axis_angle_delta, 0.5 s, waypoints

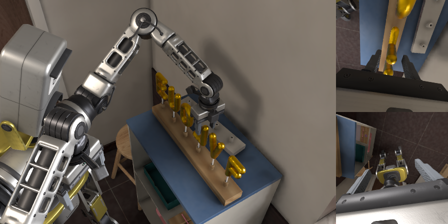R 271 -69 452, 0 0 -100, 0 -100 0, 110. L 379 421 210, -1 1 -100, 53 85 0, 52. Base. Camera 643 -347 1144, -33 60 -73, 88 47 0

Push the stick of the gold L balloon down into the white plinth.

right position: 0.0 0.0 0.0
left position: 0.0 0.0 -3.9; rotation: -0.40 -0.92 0.05 0.3; gripper: 4.0
base: 0.0 0.0 0.0
